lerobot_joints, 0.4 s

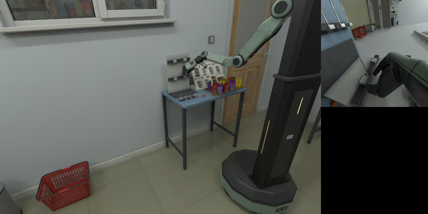R joints -26 30 71 34 -55 -101, 716 405 210, 69 16 -71, -23 97 0, 20, tips 20 29 149, 20 83 150, 8 52 87, -14 49 77. Torso joints 783. Base. Camera -875 985 622, 89 -16 -43, -21 -98 -8
{"j1.pos": -25.9, "j2.pos": 29.7, "j3.pos": 70.5, "j4.pos": 34.3, "j5.pos": -55.3, "j6.pos": -101.4, "grip.pos": 17, "thumb_x.pos": 19.6, "thumb_y.pos": 29.2, "thumb_z.pos": 149.1, "index_x.pos": 20.1, "index_y.pos": 83.4, "index_z.pos": 150.3, "middle_x.pos": 8.3, "middle_y.pos": 52.2, "middle_z.pos": 86.6, "ring_x.pos": -13.7, "ring_y.pos": 49.4, "ring_z.pos": 77.4, "t1.pos": 783.1, "forward.pos": 0.0, "left.pos": 0.0, "turn_left.pos": 0.0}

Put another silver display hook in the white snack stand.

{"j1.pos": -28.4, "j2.pos": 21.5, "j3.pos": 88.3, "j4.pos": 29.3, "j5.pos": -62.1, "j6.pos": -93.1, "grip.pos": 17, "thumb_x.pos": 19.6, "thumb_y.pos": 28.8, "thumb_z.pos": 149.1, "index_x.pos": 19.9, "index_y.pos": 83.3, "index_z.pos": 150.3, "middle_x.pos": 8.3, "middle_y.pos": 52.3, "middle_z.pos": 89.2, "ring_x.pos": -13.7, "ring_y.pos": 48.8, "ring_z.pos": 78.9, "t1.pos": 783.0, "forward.pos": 0.0, "left.pos": 0.0, "turn_left.pos": 0.0}
